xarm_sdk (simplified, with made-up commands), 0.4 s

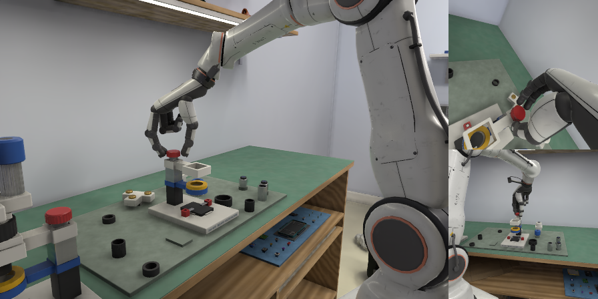R 648 94 179, 0 -1 -100, 63 78 0, 39, tips 21 36 177, 34 96 178, 9 97 178, -14 57 94, -30 56 84. Base. Camera -117 462 359, 80 -56 -21, -57 -82 1
arm.set_servo_cartesian([648.4, 93.8, 179.3, -179.7, 0.5, 140.9])
arm.set_gripper_position(243)
arm.move_thumb(21.2, 36.1, 176.7)
arm.move_index(33.8, 96.2, 178.0)
arm.move_middle(9.0, 96.6, 178.1)
arm.move_ring(-13.8, 57.4, 93.9)
arm.move_little(-30.0, 55.8, 84.5)
base.move(0.0, 0.0, 0.0)

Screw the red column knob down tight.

arm.set_servo_cartesian([648.3, 96.4, 177.9, -180.0, -0.1, 178.0])
arm.set_gripper_position(178)
arm.move_thumb(21.2, 42.1, 176.7)
arm.move_index(33.8, 91.2, 178.0)
arm.move_middle(9.0, 91.3, 178.1)
arm.move_ring(-13.8, 57.4, 94.1)
arm.move_little(-29.6, 55.9, 84.0)
